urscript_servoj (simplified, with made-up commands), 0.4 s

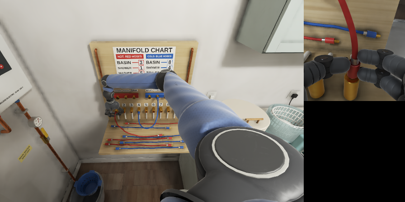R joints 73 44 -87 65 -71 -18 63, 930 -518 159, 15 -15 -98, 71 70 0, 9, tips 0 -17 159, 15 13 160, -15 15 161. Torso joints 937. Base. Head -48 37. Camera 116 -73 967, 53 -59 -60, -74 -67 0
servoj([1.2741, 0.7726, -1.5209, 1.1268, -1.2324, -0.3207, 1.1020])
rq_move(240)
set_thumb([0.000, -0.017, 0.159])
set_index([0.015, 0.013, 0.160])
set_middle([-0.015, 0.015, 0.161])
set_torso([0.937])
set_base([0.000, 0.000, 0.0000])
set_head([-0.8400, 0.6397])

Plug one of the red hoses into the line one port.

servoj([1.2782, 0.7592, -1.5227, 1.0765, -1.2214, -0.3081, 1.0666])
rq_move(255)
set_thumb([0.000, -0.002, 0.150])
set_index([0.015, 0.002, 0.153])
set_middle([-0.015, 0.002, 0.154])
set_base([0.000, 0.000, 0.0001])
